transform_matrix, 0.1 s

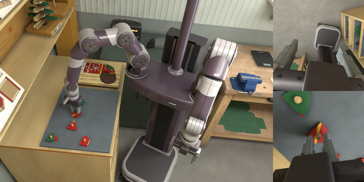R 315 -444 50, 0 0 -100, -14 99 0, 25. L 394 207 235, 0 0 -100, 0 -100 0, 94. Base. Camera 950 193 1127, -64 -27 -72, -45 89 7
right matrix: -0.990 -0.144 -0.004 0.315 -0.144 0.990 0.000 -0.444 0.004 0.001 -1.000 0.050; gripper: 0.025
left matrix: 1.000 0.000 -0.002 0.394 0.000 -1.000 0.000 0.207 -0.002 0.000 -1.000 0.235; gripper: 0.094
base: 0.000 0.000 0.000

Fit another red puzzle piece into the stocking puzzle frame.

right matrix: -0.990 -0.144 -0.002 0.315 -0.144 0.990 -0.002 -0.444 0.003 -0.001 -1.000 0.035
left matrix: 1.000 0.000 -0.001 0.395 0.000 -1.000 0.000 0.207 -0.001 0.000 -1.000 0.235
